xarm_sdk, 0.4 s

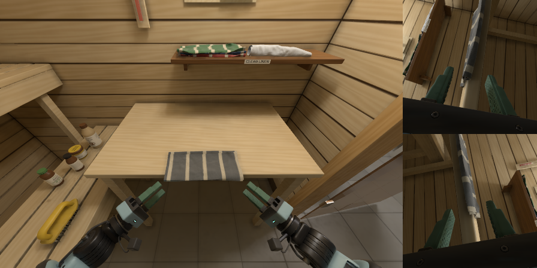R 436 -168 798, 75 66 3, -6 2 100, 52. L 437 148 798, 74 -67 4, 6 0 -100, 52. Base. Head 0 42. Camera 215 0 1263, 74 0 -67, 0 -100 0
right.set_servo_cartesian([435.8, -168.4, 797.8, 88.2, 2.8, 131.2])
right.set_gripper_position(401)
left.set_servo_cartesian([436.6, 148.3, 798.1, -87.7, 2.2, -131.8])
left.set_gripper_position(401)
base.move(0.0, 0.0, 0.0)
head.move(-0.1, 42.0)

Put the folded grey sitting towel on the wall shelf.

right.set_servo_cartesian([466.2, -148.1, 796.3, 89.2, 1.8, 128.9])
right.set_gripper_position(378)
left.set_servo_cartesian([467.1, 125.2, 797.2, -88.8, 1.2, -130.1])
left.set_gripper_position(378)
base.move(0.2, 0.0, 0.0)
head.move(-0.2, 41.9)
